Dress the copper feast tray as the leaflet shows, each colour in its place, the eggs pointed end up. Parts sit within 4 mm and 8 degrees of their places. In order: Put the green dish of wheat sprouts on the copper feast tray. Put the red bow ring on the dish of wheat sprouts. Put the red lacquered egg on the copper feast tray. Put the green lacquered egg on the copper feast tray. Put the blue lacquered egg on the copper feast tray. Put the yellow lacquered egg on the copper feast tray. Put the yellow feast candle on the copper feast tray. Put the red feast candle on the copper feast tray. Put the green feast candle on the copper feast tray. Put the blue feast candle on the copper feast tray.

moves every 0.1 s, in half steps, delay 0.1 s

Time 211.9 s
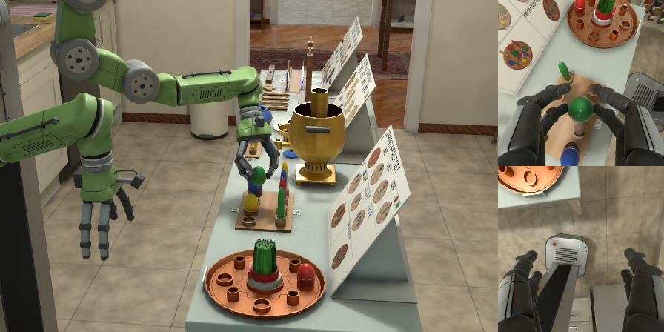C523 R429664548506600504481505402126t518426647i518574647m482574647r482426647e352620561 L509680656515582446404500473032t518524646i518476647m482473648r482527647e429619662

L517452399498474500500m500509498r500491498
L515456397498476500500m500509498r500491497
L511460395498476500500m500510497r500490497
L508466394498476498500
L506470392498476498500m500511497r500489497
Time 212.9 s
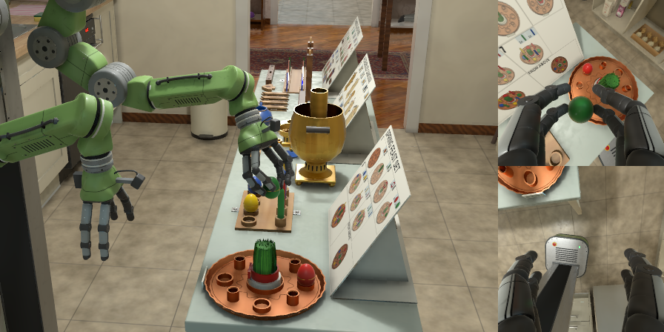C523 R429664548506600504481505402126t518426647i518574647m482574647r482426647e352620561 L515663599539582458426500433032t518524646i518476647m482474647r482527647e417616647

L490508389500474500500r500486496
L490516389498472498500m500514496
L486528393498472498500r500486496
L483542401500470500500m500515496r500485496
L482556409500468500500
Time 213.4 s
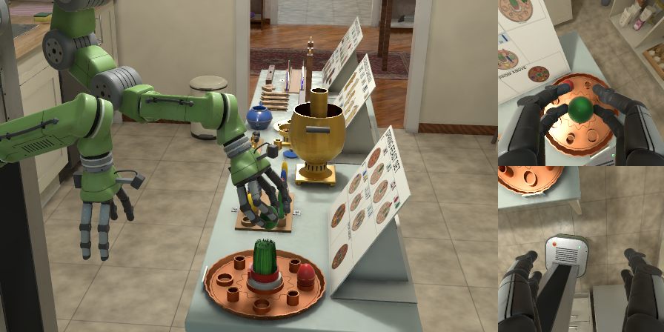C523 R429664547506600504481505402126t518426647i518574647m482574647r482426647e352620561 L513667569548582469446500416032t518524646i518476647m482474647r482526647e421616637

L484572421500468498500m500516495
L484586439500468498500r500484496
L487590459500472500500r500484495
L492584477500476500500m500517495r500483495
L497570492500484500500
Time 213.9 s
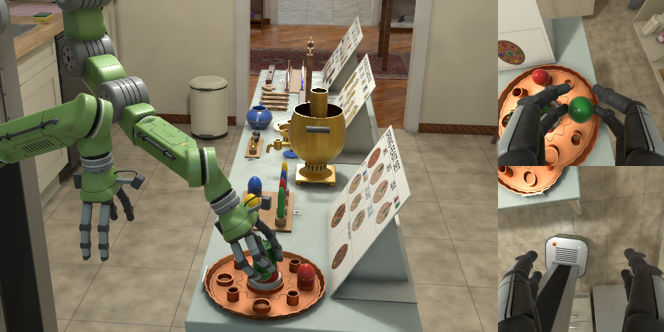C523 R429664547506600504481505402126t518426647i518574647m482574647r482426647e352620561 L509689552555582484472500404032t518524646i518476647m482474647r482526647e427617621

L498552500500492500500r500482495
L498534506m500518495
L498518506
L500506504498500500500r500481494
Lm500519494
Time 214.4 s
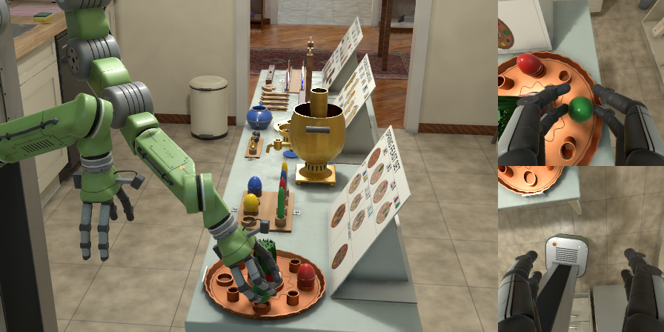C523 R429664547506600504481505402126t518426647i518574647m482574647r482426647e352620561 L509699551556582488478500402032t518524646i518476647m482474647r482526647e430619615

Lr500480494
hold
Lm500520494
Lr500479494
hold
L500498504m500521493
Lr500478493
Lm500522493
hold
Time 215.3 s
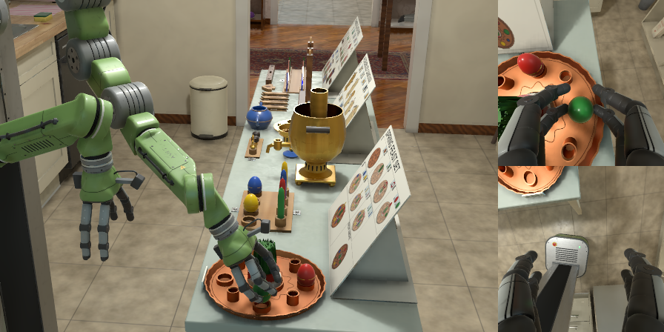C523 R429664547506600504481505402126t518426647i518574647m482574647r482426647e352620561 L509699552556582487478500402032t518524646i518476647m482474647r482526647e430619616

Lr500477493
Lm500523493
L500506500r500477492
L500514500
L498514500m500524492r500476492
L498510500
L498506502
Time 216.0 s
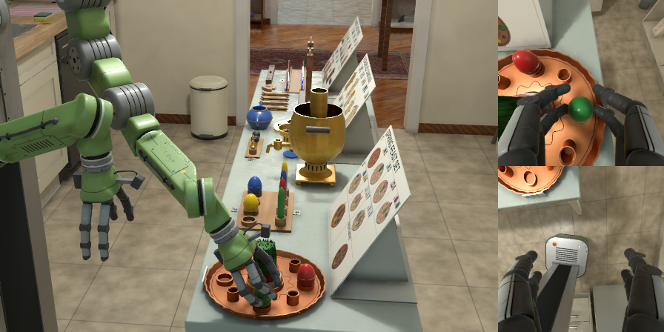C523 R429664547506600504481505402126t518426647i518574647m482574647r482426647e352620561 L510702551556582487478500402032t518524646i518476647m482474647r482526647e431619615

L498504502m500525492r500475491
L500504502m500525491
hold
Lm500526491r500475491
hold
Lt500503500i500496500m500523492r500478492
Lt500509500i500491500m500517493r500484493
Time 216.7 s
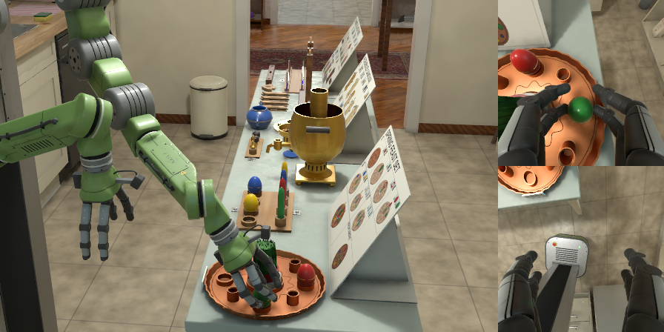C523 R429664547506600504481505402126t518426647i518574647m482574647r482426647e352620561 L510703551556582487478500402032t518524646i518476647m482474647r482526647e431619614

Lt500513500i500486500m500511495r500490495
Lm500509495r500493495
Lt500506500m500506497r500495497
Lm500504498r500496498
Lm500502499r500498499
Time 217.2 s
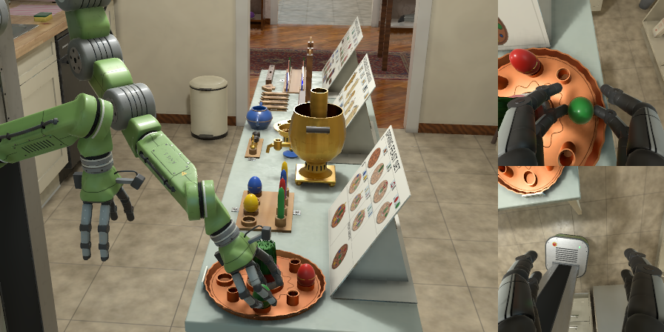C523 R429664547506600504481505402126t518426647i518574647m482574647r482426647e352620561 L510703551556582487478500402058t518537646i518463647m482473645r482527644e431619614

Lm500501500r500500501
Lm500499500r500502501
L498498502m500497501r500504501
Lm500495501r500505501
Lm500492502r500507501
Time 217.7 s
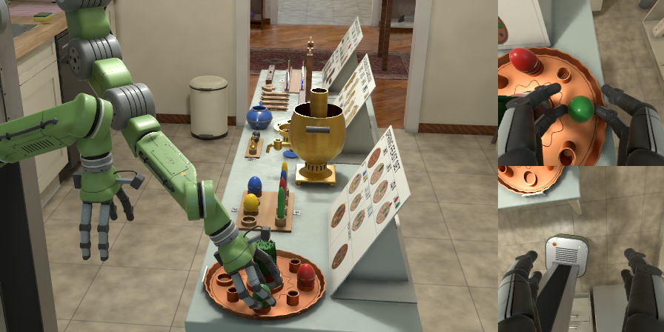C523 R429664547506600504481505402126t518426647i518574647m482574647r482426647e352620561 L510703551556582487478500402059t518538646i518462647m482471645r482530645e431619614

Lm500492501r500507501
Lm500494501r500505501
L498496502
L494482504
L490466503
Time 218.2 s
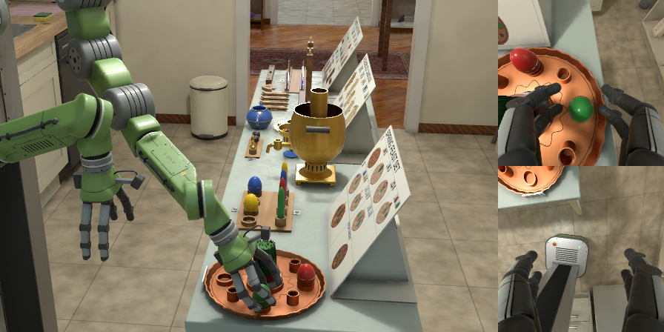C523 R429664547506600504481505402126t518426647i518574647m482574647r482426647e352620561 L509703551556582487478500402060t518538646i518462647m482463647r482537647e431619614

L486454505502498504500
L483442507503498510500t500497500i500503500m500503500r500497500
L481424515505498518500t500498500
L482408527506498525500t500494499i500508499m500508499r500492499
L483402539506496528500t500497500i500503500m500503500r500497500
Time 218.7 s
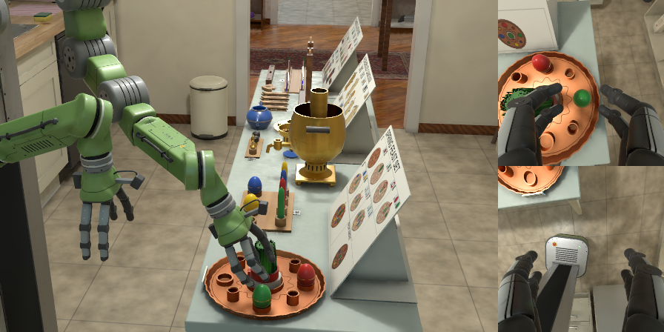C523 R429664547506600504481505402126t518426647i518574647m482574647r482426647e352620561 L505687554548587490479500402055t518536646i518464647m482465647r482535647e428616619

L486402549506496528500t500496499i500505499m500505499r500495499
L491410564506496527500t500500501i500499500m500499500r500501500
L497416574506496525500
L498426584506496523500
L500436590505496520500
